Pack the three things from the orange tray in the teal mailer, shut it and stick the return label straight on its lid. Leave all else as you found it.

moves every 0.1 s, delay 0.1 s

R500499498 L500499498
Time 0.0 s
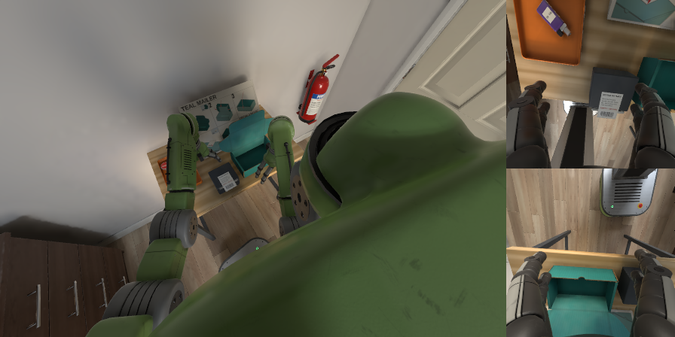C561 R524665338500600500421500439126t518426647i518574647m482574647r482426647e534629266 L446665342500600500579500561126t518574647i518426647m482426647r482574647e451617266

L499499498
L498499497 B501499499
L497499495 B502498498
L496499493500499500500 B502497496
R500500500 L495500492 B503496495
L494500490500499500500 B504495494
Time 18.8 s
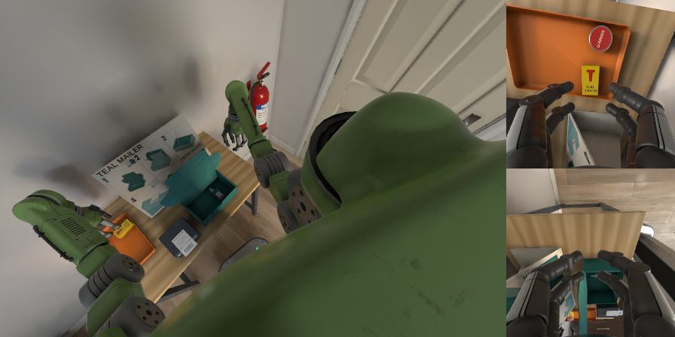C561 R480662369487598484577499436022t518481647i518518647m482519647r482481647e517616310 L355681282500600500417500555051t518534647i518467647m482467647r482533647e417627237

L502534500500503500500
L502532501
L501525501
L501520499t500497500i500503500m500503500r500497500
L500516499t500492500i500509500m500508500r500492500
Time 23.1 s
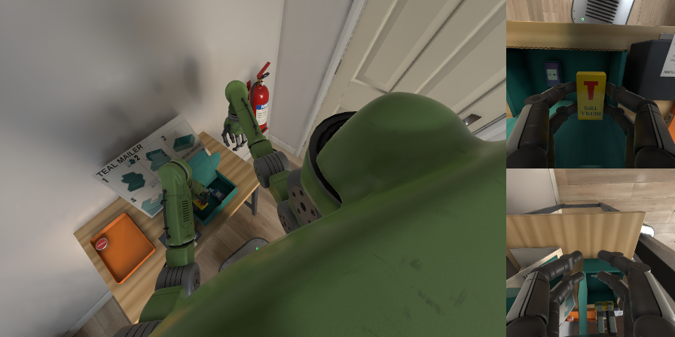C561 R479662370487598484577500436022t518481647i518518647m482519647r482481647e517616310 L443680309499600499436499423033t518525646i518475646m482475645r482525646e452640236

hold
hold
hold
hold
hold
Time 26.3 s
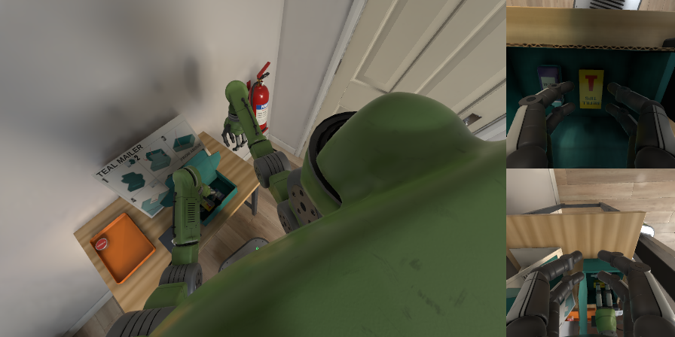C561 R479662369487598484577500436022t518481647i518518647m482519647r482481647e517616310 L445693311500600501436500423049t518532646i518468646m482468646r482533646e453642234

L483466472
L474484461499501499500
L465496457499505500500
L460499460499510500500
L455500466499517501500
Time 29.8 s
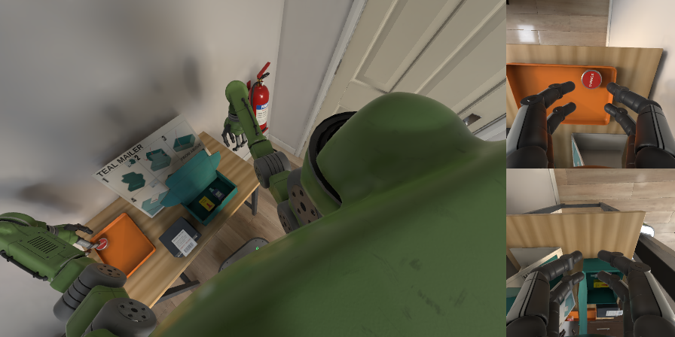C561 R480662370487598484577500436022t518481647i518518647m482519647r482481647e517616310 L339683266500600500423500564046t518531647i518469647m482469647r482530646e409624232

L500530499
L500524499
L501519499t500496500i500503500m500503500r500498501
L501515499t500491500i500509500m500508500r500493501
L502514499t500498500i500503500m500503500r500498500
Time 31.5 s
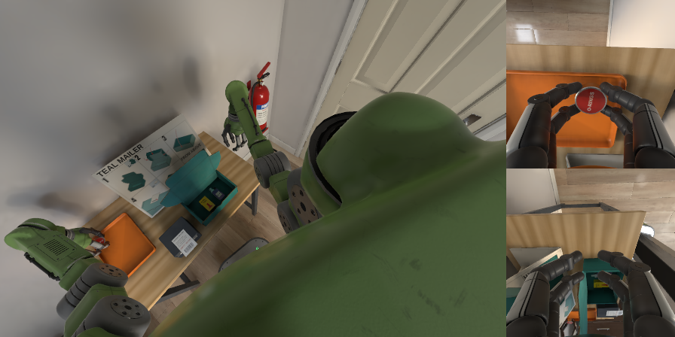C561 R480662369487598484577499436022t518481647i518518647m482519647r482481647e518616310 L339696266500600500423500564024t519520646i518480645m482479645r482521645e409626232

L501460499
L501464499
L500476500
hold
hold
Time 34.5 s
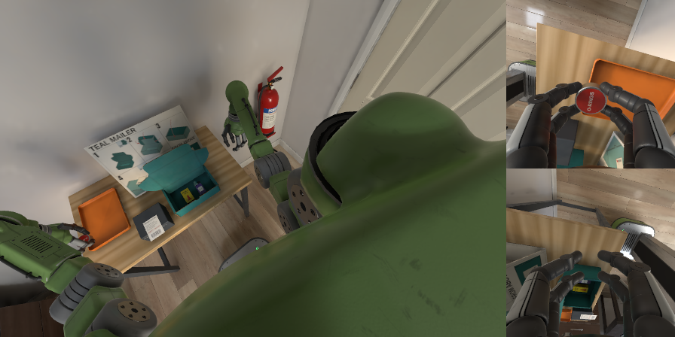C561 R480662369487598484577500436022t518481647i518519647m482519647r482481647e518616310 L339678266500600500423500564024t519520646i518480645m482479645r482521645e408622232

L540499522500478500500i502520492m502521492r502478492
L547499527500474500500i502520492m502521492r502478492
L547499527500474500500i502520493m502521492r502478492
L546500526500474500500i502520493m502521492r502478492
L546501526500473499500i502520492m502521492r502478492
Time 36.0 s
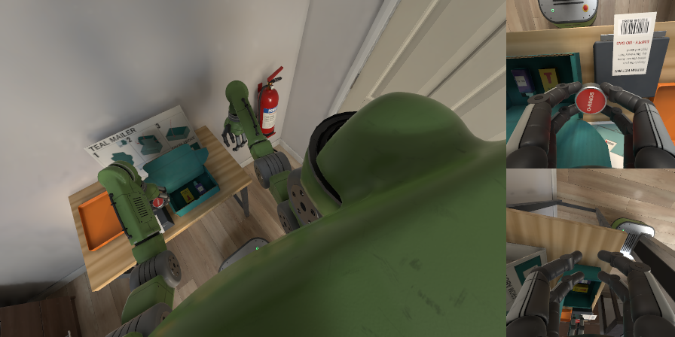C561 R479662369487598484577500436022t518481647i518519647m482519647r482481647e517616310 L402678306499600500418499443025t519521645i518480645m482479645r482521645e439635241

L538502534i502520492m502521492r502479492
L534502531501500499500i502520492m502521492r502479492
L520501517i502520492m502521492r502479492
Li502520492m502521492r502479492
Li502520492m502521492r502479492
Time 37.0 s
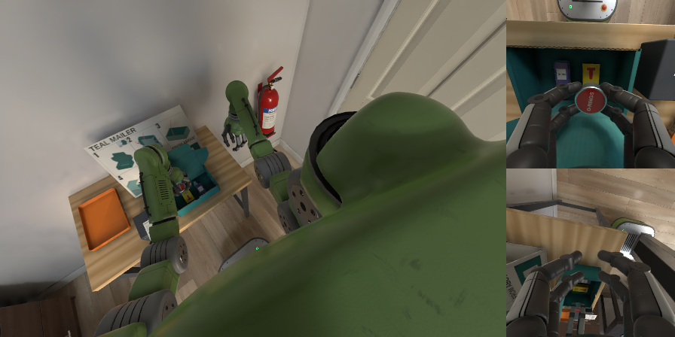C561 R480662369487598484577500436022t518481647i518519647m482519647r482481647e517616310 L420680322500600500421500439025t519521645i518480645m482479645r482521645e443633250

Li502520492m502521492r502479492
L500499498i502520493m502521492r502479492
Li502520493m502521492r502479492
L500500498i502520493m502521492r502479492
L500511498i502520492m502521492r502479492
L501527498i502520492m502521492r502479492
L501534498i502520492m502521492r502479492
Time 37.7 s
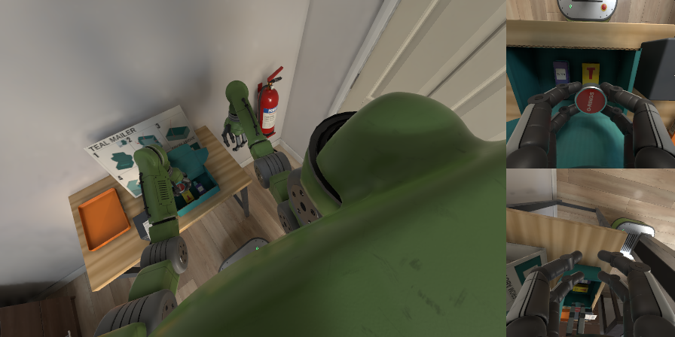C561 R479662369487598484577500436022t518481647i518519647m482519647r482481647e517616309 L419681322500600500421500439025t519521645i518480645m482479645r482521645e442633249

L501531498501500501500i502520492m502521492r502479492
L500524498i502520493m502521492r502479492
L500519498t499487495i502518494m502519493r502481493
L499511499t500494498i501508498m501509498r501491498
Lt500501500i500501500m500500501r500500501
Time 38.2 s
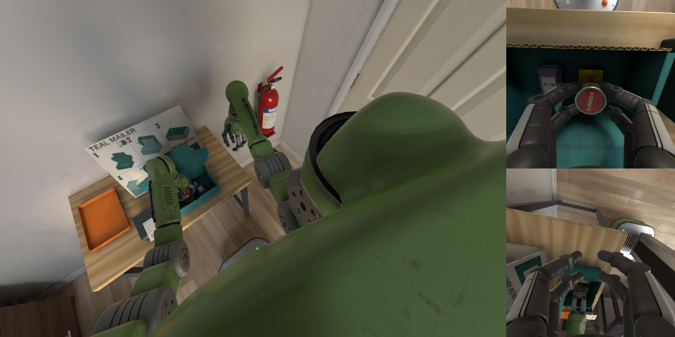C561 R480662369487598484577500436022t518481647i518519647m482519647r482481647e517616309 L420696321499600500421499439025t519521645i518480645m482479645r482521645e443636247

L500500498i500499500m500499500r500501500
Lt500501500i500499500m500499500r500501500
Lt500502500i500498500m500499499r500501499
Lt500504500i500497499m500497499r500503499
Lt499507500i500492500m500494500r500506500
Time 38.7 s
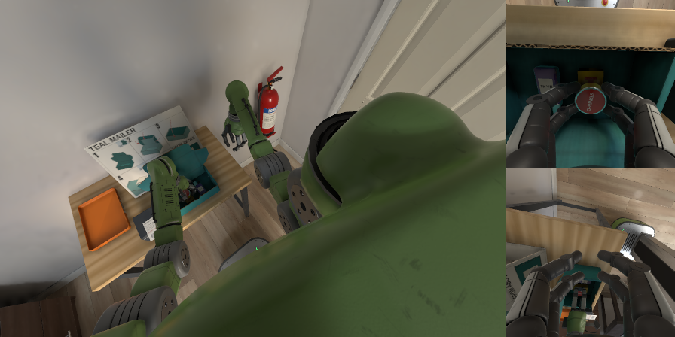C561 R479662369487598484577500436022t518481647i518519647m482519647r482481647e517616309 L420697321499600500421500439030t519523646i518477646m482476646r482524646e443636247

Lm500494501r500507501
Lt500504501i500495501r500504501
hold
hold
R494496497499501501500 L500477499
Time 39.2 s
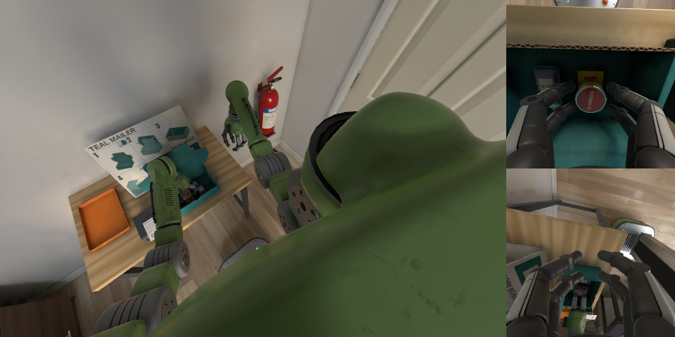C561 R479662369487598484577500436022t518481647i518519647m482519647r482481647e517616309 L420697321499600500421500439045t518531647i518470646m482470647r482530646e443636247

R487492496498503502500 L499455498500501500500
R484490496498503502500 L496447496502505499500
R484490495498503503500 L492454491503510499500t500497500i500503500m500503500r500498500
R484490495498503503500 L486461487505518499500t500491500i500508500m500509500r500492500
R485491495498504503500 L483468484507525499500t500497500i500502500m500502500r500498500
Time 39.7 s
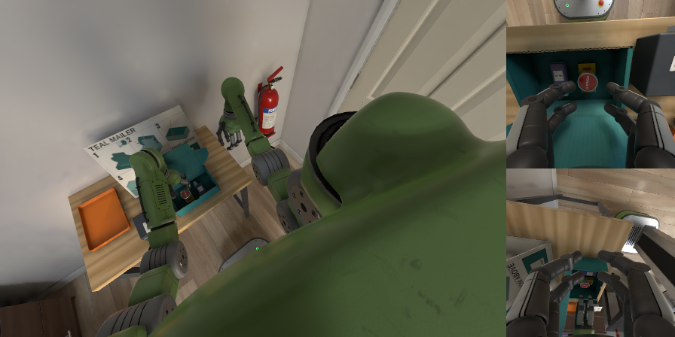C561 R473658368482597481574500433022t518481647i518519647m482519647r482481647e515613310 L417677319500600504415502447042t519529647i518471646m482471647r482530646e442634246

R484491496498504503500 L480472482508529499500t500494498i500509498m500509498r500491498
R484491496498503502500 L479473481508529499500t500497500i500502500m500502500r500498500
R484490496498503502500 L479473481508529499500t500496500i500504500m500504500r500496500
R485491496498503503500 L479474482509529499500t500497501i500503501m500503501r500497501
R484492496498504503500 L477476484509529499500t500497500
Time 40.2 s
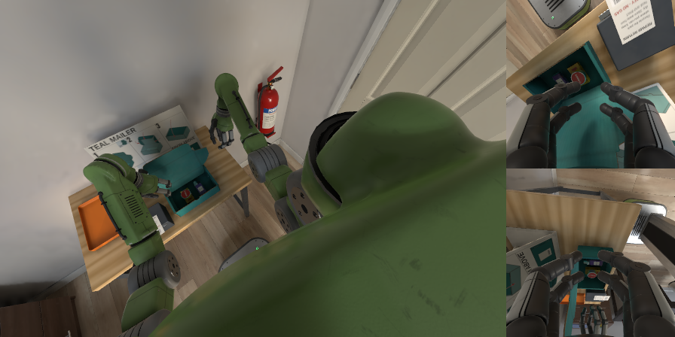C561 R464654367477595479570500428022t518481647i518519647m482519647r482481647e513610312 L407663311508598518400508496027t519521646i518478646m482478646r482522646e439633239

R484493496497504503500 L474479487508529499500t500494498i500508498m500508498r500492498
R483495497497504503500 L471482492508529499500t500499500i500501500m500501500r500499500
R483497499498503503500 L469484497509529499500
R483499500498503503500 L469489504509529499500i500498501r500502501
R483501499498504503500 L472494511509529500500e472477515
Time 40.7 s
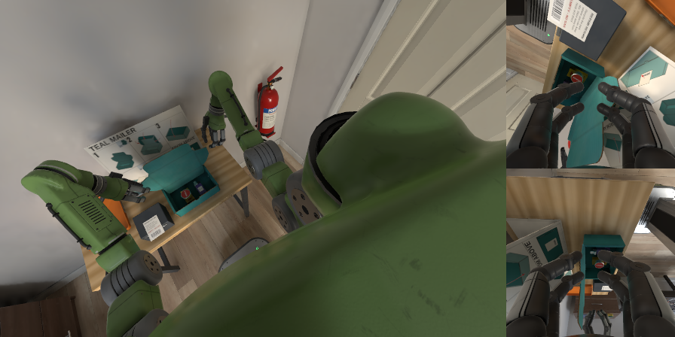C561 R455652366471593476565501424022t518481647i518519647m482519647r482481647e510608314 L393653307522594526412507548021t519518646i518481646m482482646r482519646e429625239

R483502499498504503500 L476499520509529500500
R485502500498503502500 L481501524509526500500
R491502500 L489501517506517500500
R497500500500501501500
hold
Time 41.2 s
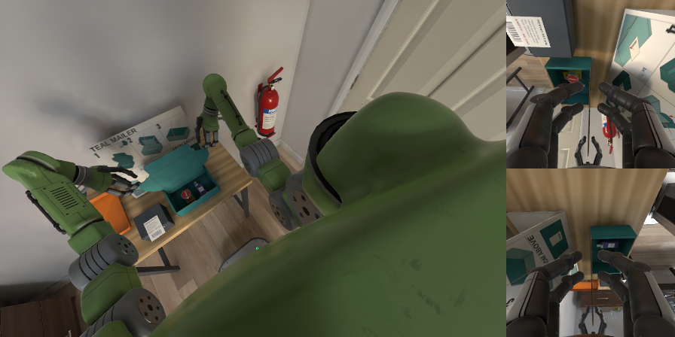C561 R448654366467591474561500421022t518481647i518519647m482519647r482481647e508608315 L384654316534590525440501580021t519519647i518481646m482482647r482519646e417615247

hold
L502499498
hold
R500499499
R501499499 L501501501
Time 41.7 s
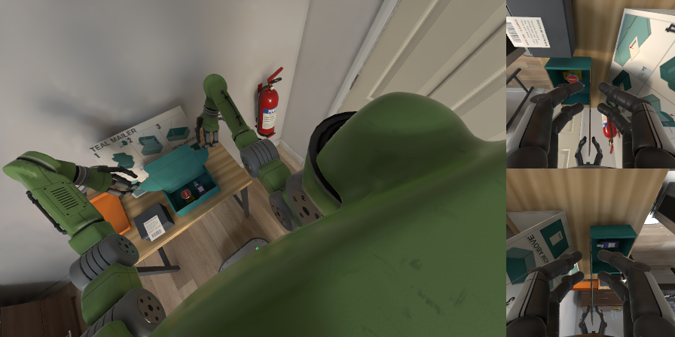C561 R448654366466591475561500421022t518481647i518519647m482519647r482481647e507609316 L383654316533591526439500579021t519519647i518481646m482482647r482519646e416616248

hold
hold
hold
R498508496 L505508500
R494517494499500500500 L507517503
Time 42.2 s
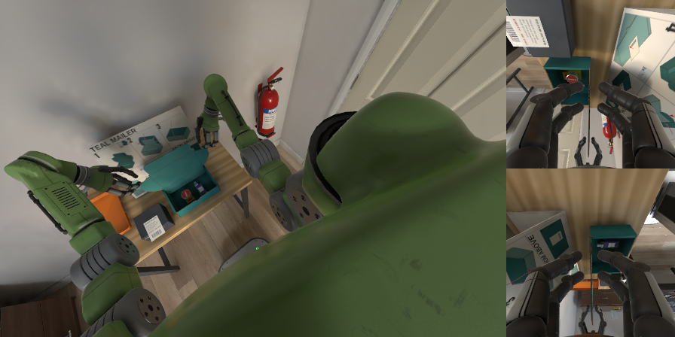C561 R448654366466591475561500421022t518481647i518519647m482519647r482481647e508609315 L384654317533591526439500579021t519519647i518481646m482482647r482519646e417616247

R492522493 L509521505
R492520494t500503500i500497500m500497500r500503500 L508519505500500500500t500497500i500502500m500503500r500498500
R493520493t500505500i500495500m500495500r500505500 L508520504t500495500i500505500m500505500r500496500
R494519492t500505500i500495500m500495500r500505500 L508518504t500495500m500505500r500496500
R497511494t500505500i500495500m500495500r500505500 L506510502t500495500i500505500m500505500r500496500
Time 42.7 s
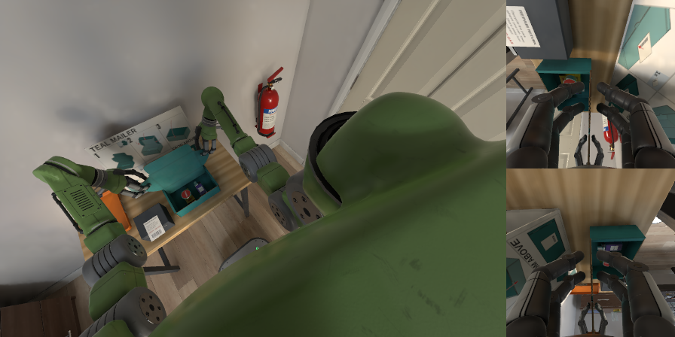C561 R444665363467590474561499421015t518484647i518515647m482515647r482484647e506613314 L388665319534591525439501579015t519515647i518484646m482485647r482517646e419620247

R500503497t500505500i500495500m500495500r500505500 Lt500495500i500505500m500505500r500496500
Rt500505500i500495500m500495500r500505500 Lt500495500i500505500m500505500r500496500
Rt500505500i500494500m500494500r500506500 Lt500495500i500505500m500505500r500495500
Rt500505500i500494500m500494500r500506500 Lt500495500i500505500m500505500r500495500
Rt500503500i500495500m500495500r500505500 Lt500498500i500505500m500505500r500495500
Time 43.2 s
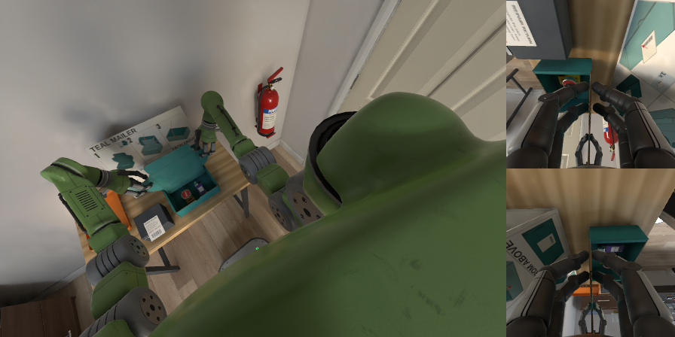C561 R443667362466590474561500421002t518491647i518509647m482509647r482491647e506615313 L389667320534591526439500579002t519508647i518490647m482491647r482512646e420622248

Rt500509495i500486493m500486493r500514493 Lt500500499i500500499m500500499r500495500
Rt500518489i500474483m500474483r500527483 Lt500498499i500502499m500503499r500499500
R501500499500501500500t500525484i500465475m500465475r500535474 L501500499500499500500t500488494i500515492m500516492r500487493
R502499497500507500500t500523486i500467477m500467477r500534476 L502500497500492500500t500479489i500528484m500529483r500474484
R504499495500514500500r500533477 L504500495500485500500t500474484i500536476m500537475r500467477
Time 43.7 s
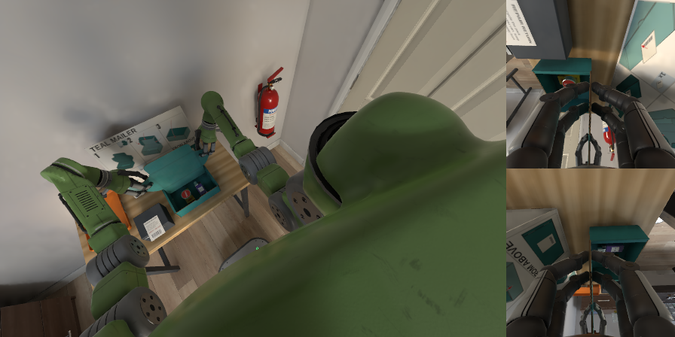C561 R443667362466590474560499420000t518493646i518506646m482506646r482494646e506615313 L389667320534591526439500579000t519507647i518492646m482492647r482507646e420622247

R505499492500518500500 L506500493500482500500t500475485i500535477m500536476r500468478
R505499492500519500500 L506500493500481500500i500534478
R504499492500519500500 L506499494500480500500m500535477r500468479
R502499493500519500500 L506500495500480500500
R502499494500520500500e508511483 L506500496500481500500
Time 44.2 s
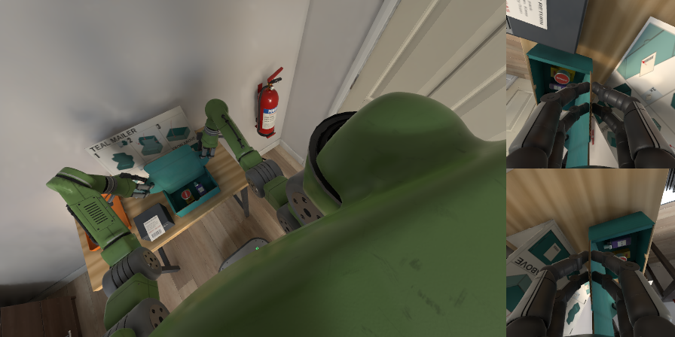C561 R445667359460591485534499406000t518493646i518506646m482506646r482494646e511620304 L391667318524591535418500557000t519506646i518494646m482494646r482506645e427629241

R502499493500520500500 L506500496500481500500
R502500492500519500500 L507499497500481500500
R501499492500519500500 L507500497500481500500
R500499493500519500500 L507500497500481499500
R500499493500519500500 L508500498500481499500
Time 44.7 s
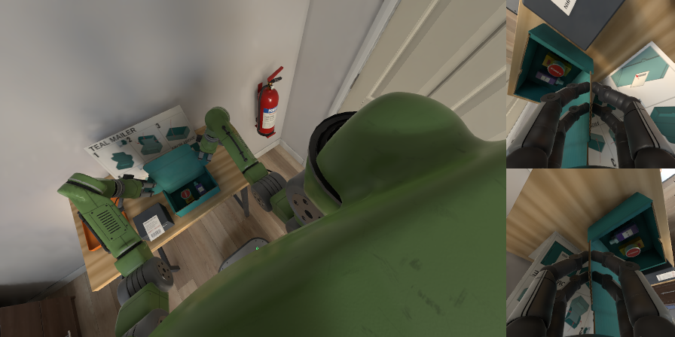C561 R445666356458591501497500400000t518493646i518506646m482507646r482494646e516624295 L393666317509591541403500523000t519506646i518494646m482494646r482506645e434633235

R499499493500519500500 L508499499500481500500
R499499492500519500500 L508500499500481500500
R499500492500519501500 L508500499501481500500
R498500492500519501500 L507500500501481500500
R497499493500519500500 L507499501500480500500
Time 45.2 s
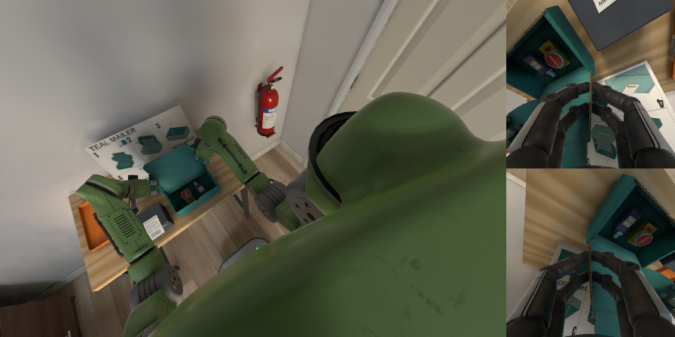C561 R444666353461591515463500407000t518493646i518506646m482506646r482494646e519626287 L397666316495591542401500488000t519506646i518494646m482494646r482506645e440637231

R497499493500519500500 L507499501500480500500
R497499493500519500500 L507500502500481500500
R496499493500519500500 L507500502500481500500
R496499494500519500500 L507499502501481500500
R496500494500519501500 L507500502501482500500
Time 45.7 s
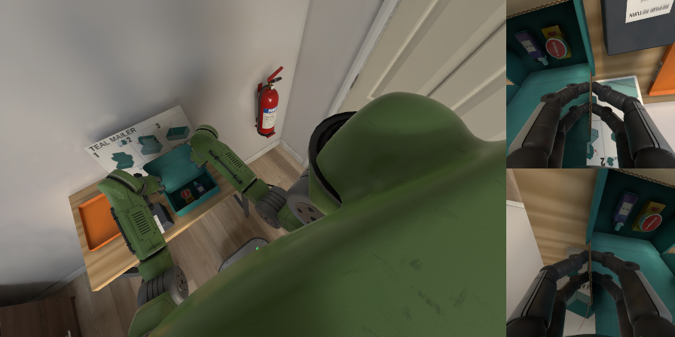C561 R443666351469591528434500425000t518493646i518506646m482506646r482494646e519626283 L399666318481591537411499455000t519506646i518494646m482494646r482506645e444638231

R498500493502517502500 L508500501503483501500
R500501491505514504500 L509502498505486503500
R504504489508509507500 L509505493509491506500
R507507487511504510500 L510507489512496509500
R509508486513501511500 L510509487514499511500
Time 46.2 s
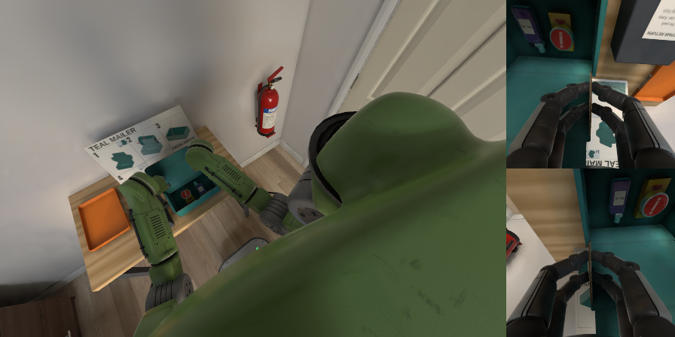C561 R443667347470586542418499443000t518493646i518506646m482506646r482494646e522627278 L403667316467585540424500435000t519506646i518494646m482494646r482506645e449640226

R509509487514500511500 L510510487514500511500
R509511488515500511500 L509511488514500511500
R508512489515500511500 L508512489514501511500
R508512490514499511500 L507513490515501511500
R508513491514499511500 L507514490515500511500
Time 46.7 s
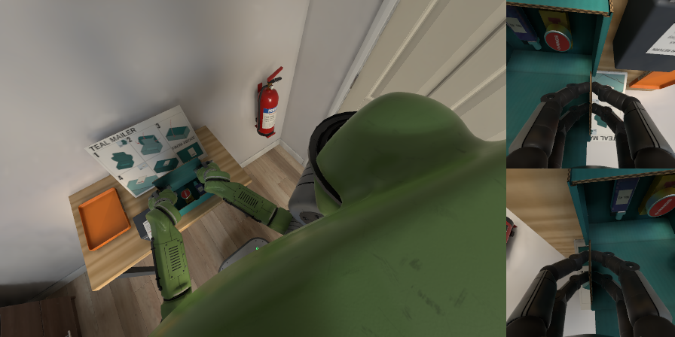C561 R446672343456565562418498443000t518494646i518506646m482506646r482494646e539633267 L406672312452565558424501435000t519506646i518494646m482494646r482506646e457644205

R507514491515500511500 L507515491515500511500
R507515492515500511500 L506515491514500511500
R506515493514500511500 L505516492514500511500
R505515493513500510500 L505515493514501510500
R503510495508500506500 L504511496509501507500
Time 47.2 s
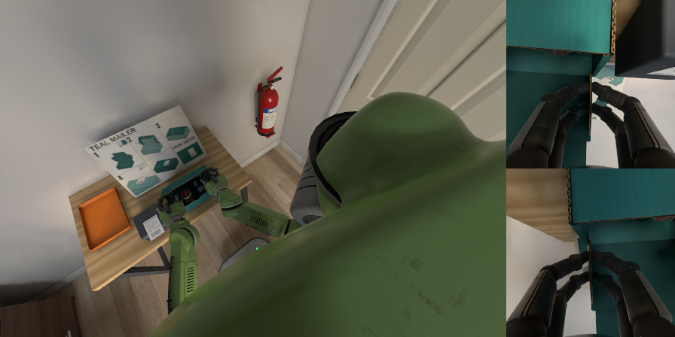C561 R449678339446539574418496442000t518493646i518506646m482507646r482494646e551637263 L409678308441539571424503435000t519506646i518494646m482494646r482506645e459644189

R502504498503500503500
R500501499501500501500
R500500500
hold
Lt500481490i500526486m500527484r500474485
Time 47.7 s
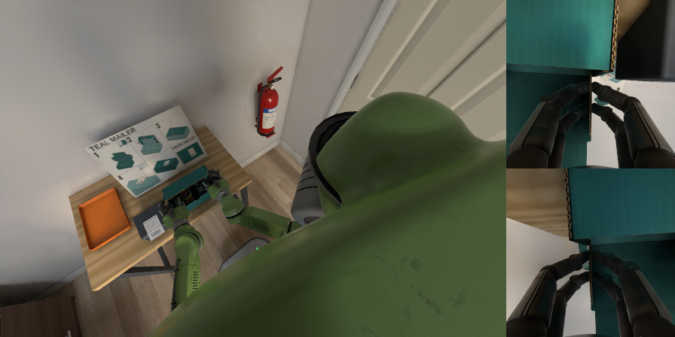C561 R450680338444532576419496442000t518493646i518506646m482506646r482494646e553639263 L410680308440532574423504436000t519506646i518493646m482494646r482506646e458644187

Lt500493497i500509496m500510496r500491496
Lt500501500i500499500m500499500r500501500
Lt500501500r500501500
Lt500501500i500499500m500499500r500501500
Lt500501499i500498499m500498499r500501499
Lt500505499i500494500m500493499r500505499
Lt500512499i500489500m500488499r500512499
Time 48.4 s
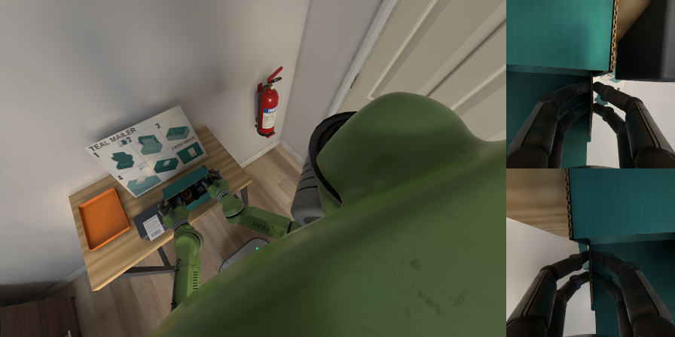C561 R450680338444532576419496442000t518494646i518506646m482506646r482494646e553639263 L410680308440532573423503436003t519510647i518491646m482491646r482510646e458644187

Lt500513500i500489501m500489501r500512501
Lt500509500m500493501r500507501
Lt500502500
Lt500498500
hold
hold
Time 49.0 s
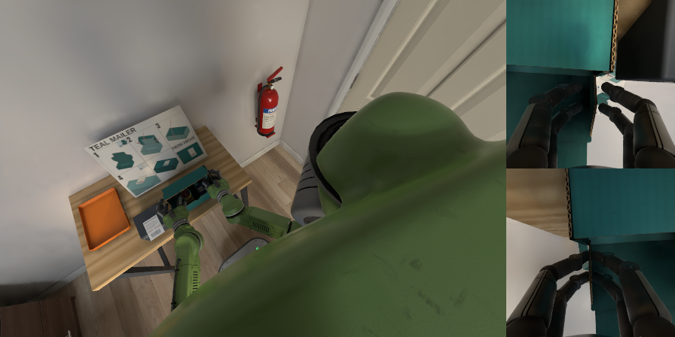C561 R450680338444533576419496442000t518494646i518506646m482506646r482494646e553639262 L410680308440532573423503436027t519522646i518479647m482480647r482521646e458644187

L502498497t500503500i500496500m500496500r500504500
L513493484t500509500i500491500m500490500r500509500
L524487470499501501500m500491500
L527482464493505507500
L525479464487510514500
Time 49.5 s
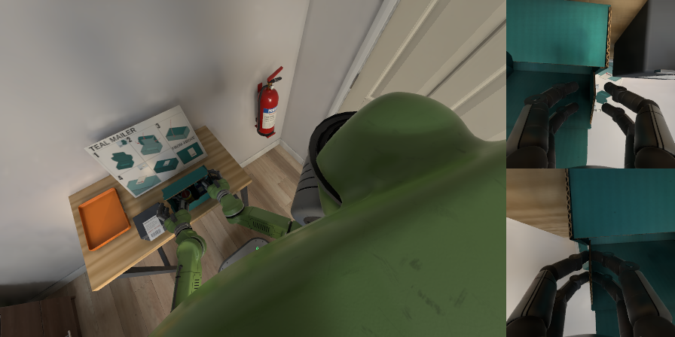C561 R450680338444533576419496442000t518493646i518506646m482506646r482494646e553639262 L415677301441533573423502436040t519528646i518473647m482472647r482528646e457641180

L523477467482513519500
L522476471479515522500
L518470484478516523500
L513465498477516523500
L509461510477515523500
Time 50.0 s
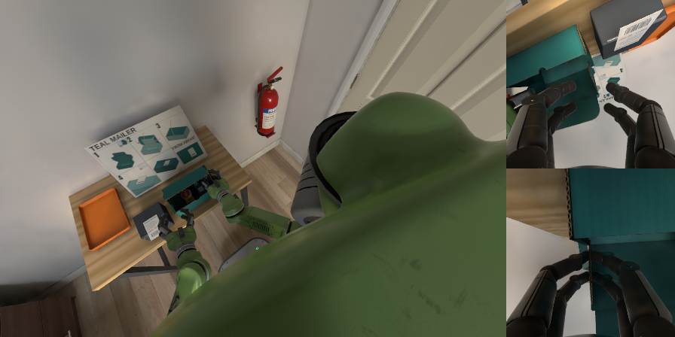C561 R450680338444532576419496442000t518493646i518506646m482506646r482494646e553639263 L426667287446537575417464458043t519530646i518470647m482470647r482530646e446632164

L507460518477515523500
L502463525478515523500
L497468530478516523500
L491475535477516522500
L488481538478515522500
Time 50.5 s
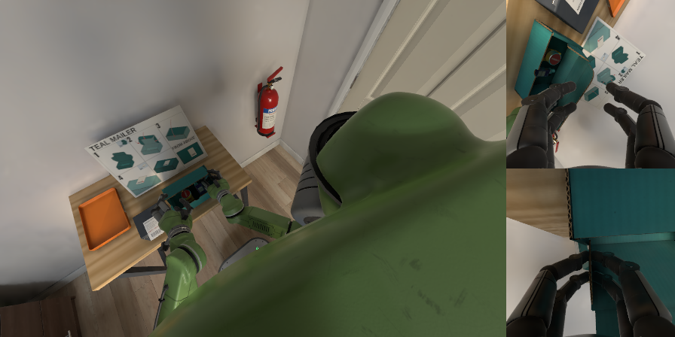C561 R450680338444533576419496442000t518494646i518506646m482506646r482494646e553639263 L429647296449547572438422507043t519530646i518470647m482470647r482530646e450636177

L488491535481513519500
L491502527485511515500
L498513511491506509500
L505519497
L507521490
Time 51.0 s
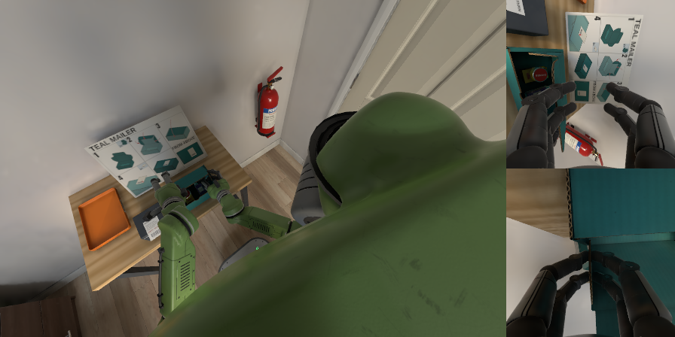C561 R450680338444533576419496442000t518493646i518506646m482506646r482494646e553639262 L424644310449553568467415542043t519530646i518470647m482470647r482530646e455639196

L505521491i500499500
L503514495
L501508498i500497500m500497500
Li500496500m500496500
Li500496501
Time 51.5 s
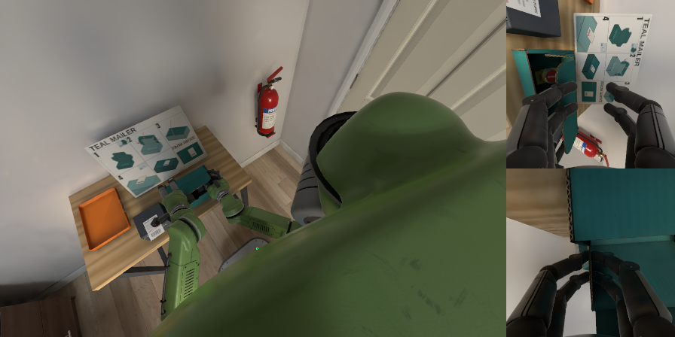C561 R450680338444532576419497442000t518493646i518506646m482506646r482494646e553639263 L426651308449553568468415542041t519530646i518473646m482473646r482530646e454639192

Li500495501m500495501
hold
Rt500521488i500471481m500469480r500529481 Lm500495501
Rt500510495i500486493m500485493r500514493 L500501498i500496501
Rt500499500i500500501m500500501r500501500 L499500497i500496501
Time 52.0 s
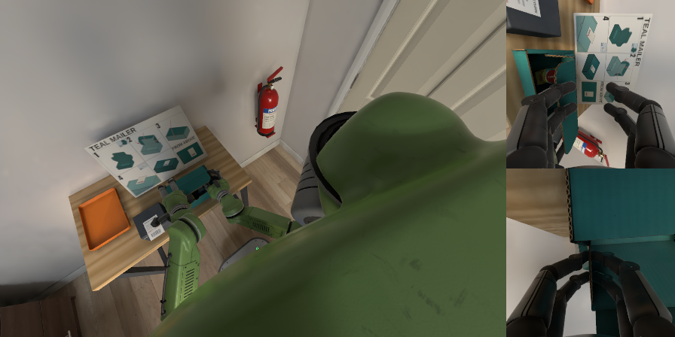C561 R450680338444532576419497442000t518493646i518506646m482506646r482494646e553639263 L426651308449553568468415542043t519530646i518471646m482471647r482530646e454639192

Rt500499500i500501500m500501500r500499500 L499500497
R501500499t500499500i500501500m500501500r500498500
R508495489t500500499i500502499m500501499r500498499 L500501498
R518489475t500498499i500504500m500502499r500496500 Li500498500
R529488479497505498500t500491499i500511500m500509499r500490500
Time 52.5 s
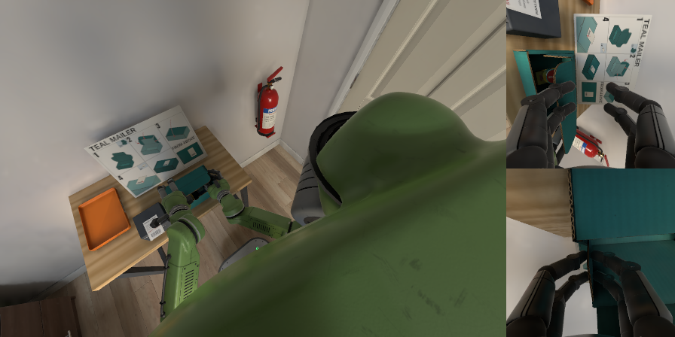C561 R451679337444532576419496442002t518489647i518508646m482510647r482492646e555639262 L426651307449553567468415542045t519530646i518469647m482469647r482530646e454639191

R537491495494513496500t500487499i500512500m500511500r500489500
R539494512491520494500t500491500r500491500 Li500499499m500499500
R539497523489524492500t500499501i500503501m500503501r500496501 Li500500499
R525493530486517487500t500497501i500506501m500506501r500494501 Lm500499500
R506486533481505483500t500491500i500511500m500511500r500489500 Lm500501500
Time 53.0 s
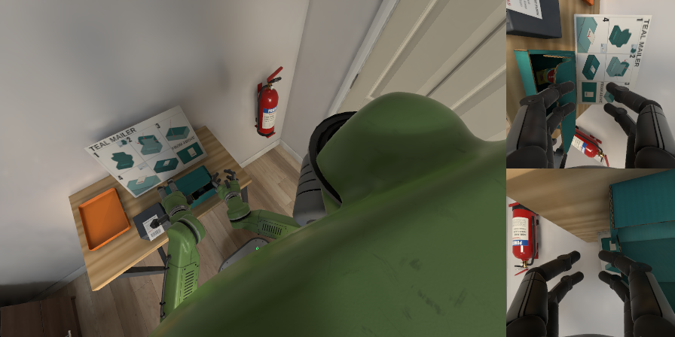C561 R469675336466545583407497463025t518478646i518520646m482520646r482480646e562634261 L426651307449553568468415542045t519530646i518469646m482468647r482530646e453639191

R489482535477495482500t500485500i500516500m500515500r500484500 L500500499501500501500i500501500
R480481537476490482500t500483500i500518500m500518500r500482500 L501500499504500503500
R475487539476489484500t500483500i500519500m500518500r500482500 L501500498506500505500
R472495541476490488500t500483500i500519500m500519500r500482500 L501500498506500505500i500500501
R470503543476491490500t500485500i500516500m500516500r500484500 L501500498506500505500
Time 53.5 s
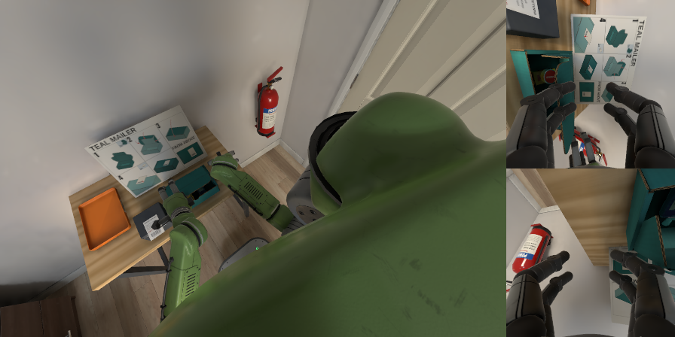C561 R465669354482580557411511456065t518459647i518540647m482540647r482460647e534633270 L427651306447548570471412538044t519530646i518470646m482470647r482530646e453639188

R470509543476492492500i500510499m500510499 L502500497507500505500
R472511541478493493500t500496500 L502500497507500505500
R474511538480494494500 L502500498505500504500
R479508529484496495500m500501500 L502500498504500503500
R489503515491498498500 Lm500498500
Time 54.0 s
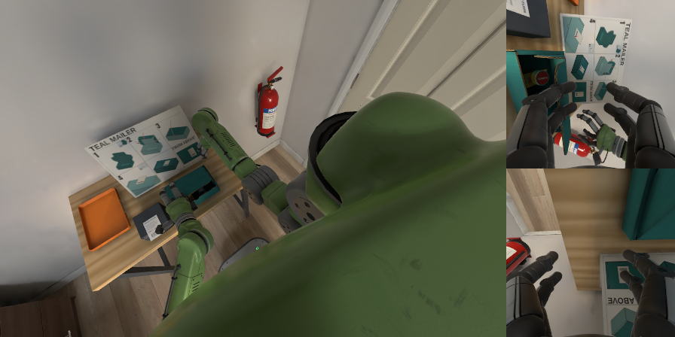C561 R451674375490598519419503441095t518444647i518556646m482556646r482444647e506620304 L428650305443536574478407529043t519530646i518471647m482471647r482530646e451639183

hold
hold
hold
hold
hold
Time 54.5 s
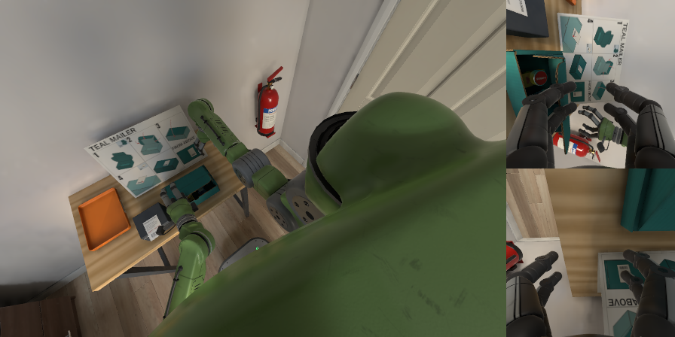C561 R448675378491599511421499439096t518444647i518556646m482556647r482444647e501615311 L428650304443534575479406527043t519530646i518471647m482470646r482530646e450639182

R499501500 Lm500498500
hold
Li500499499
hold
hold
R486504488499500501500 Lm500497501
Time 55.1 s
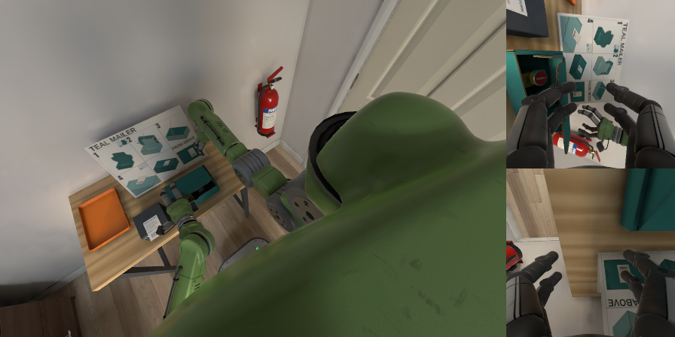C561 R448675378491599511421499439096t518444647i518556646m482556647r482444647e501615311 L428650305443534575479406527043t519530646i518471646m482471646r482530646e450639182

R470508476499501502500
R462510470498501503500
R463509470498500503500
R463509470498500503500
R464509470498500503500
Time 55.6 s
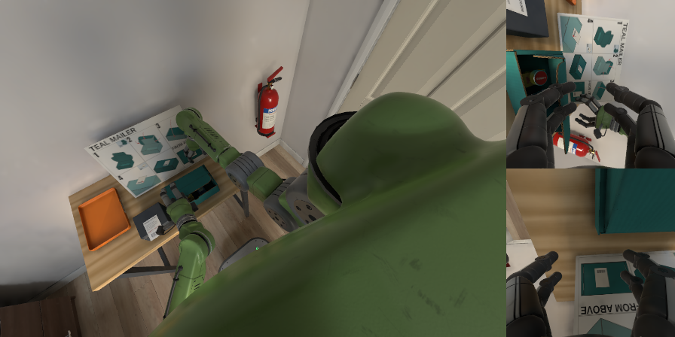C561 R434679368488599508420495440096t518444647i518556646m482556647r482444647e496615308 L428650305443534575479406527044t519530646i518470646m482470647r482530646e450639182

R463509471497501504500 Li500500501
R464510471497501504500
R468512472498500504500
R474515474498500503500
R486517481499500502500
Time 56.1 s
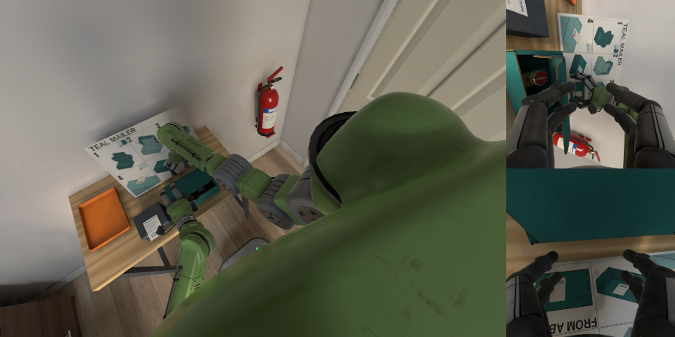C561 R416684354483599505420489441096t518444647i518556646m482556647r482444647e487614304 L428650305443534575479406527044t519530646i518470647m482470647r482530646e450639182

R496517488 L501500499501500502500
R502512494 L504505495510501508500
L507510491518501515500
L508515491519502515500
L507516494516501512500
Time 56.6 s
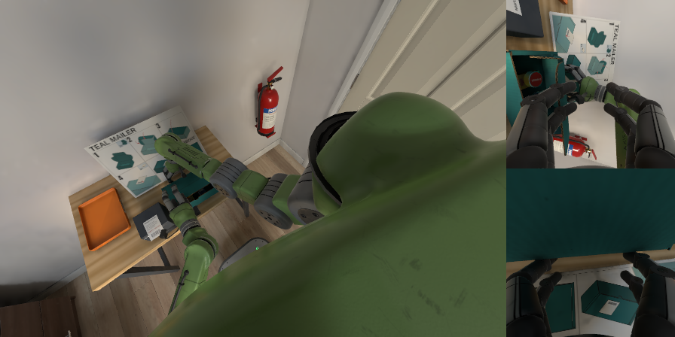C561 R411691347481598504420487441096t518444647i518556646m482556647r482444647e485616303 L429652303441519578488402515043t519530646i518471647m482471647r482530646e447638179

L505517497513501509500
L503518499511500508500i500497500m500494500
L501518502508500507500
L499517505506500505500i500496500
Rt501501500 L497515508503500502500m500493501
